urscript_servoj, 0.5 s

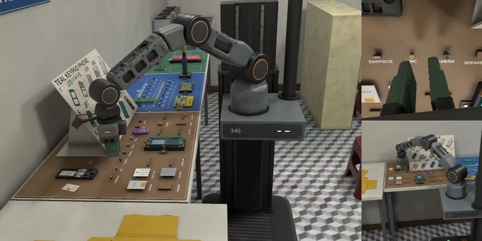R joints 46 50 68 0 62 32, 461 -414 60, 0 0 -100, -98 -21 0, 18. Torso joints 486. Base. Camera 1371 -40 580, -90 -16 -41, -15 99 -6
servoj([0.8009, 0.8674, 1.1888, -0.0010, 1.0855, 0.5592])
rq_move(205)
set_torso([0.486])
set_base([0.000, 0.000, 0.0000])

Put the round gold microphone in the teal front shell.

servoj([0.7955, 0.9681, 1.0818, -0.0026, 1.0852, 0.7341])
set_base([0.000, 0.000, -0.0007])
